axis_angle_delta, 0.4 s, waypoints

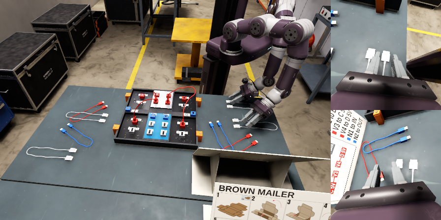R 371 -376 64, -17 -69 -70, -87 44 -22, 34. L 185 -246 23, -49 -52 -70, -72 69 -1, 34. Base. Camera 680 -1145 837, -57 45 -69, 62 79 0

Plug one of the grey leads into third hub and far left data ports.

right position: 0.1 0.0 0.0
left position: 0.0 0.0 -0.8; rotation: 0.01 -0.94 0.34 0.1
base: 0.0 0.0 0.0
